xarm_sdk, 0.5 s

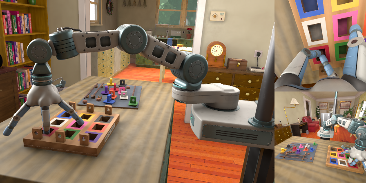R 658 354 38, 0 0 -100, -59 80 0, 0, tips 0 -9 157, 115 0 145, 0 10 157, -115 0 145. Base. Camera 230 978 396, 19 -94 -29, -98 -21 4
arm.set_servo_cartesian([658.2, 354.1, 38.5, -179.8, -0.1, -143.6])
arm.set_gripper_position(1)
arm.move_thumb(0.0, -9.4, 157.0)
arm.move_index(114.8, 0.0, 145.5)
arm.move_middle(0.0, 9.8, 156.8)
arm.move_ring(-114.8, 0.0, 145.5)
base.move(0.0, 0.0, 0.0)

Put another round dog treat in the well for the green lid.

arm.set_servo_cartesian([658.0, 353.6, 42.7, -179.8, 0.0, -143.6])
arm.set_gripper_position(37)
arm.move_thumb(0.0, -14.3, 157.0)
arm.move_index(124.0, 0.0, 137.8)
arm.move_middle(0.0, 14.3, 157.3)
arm.move_ring(-124.0, 0.0, 137.8)
base.move(0.2, 0.0, 0.0)
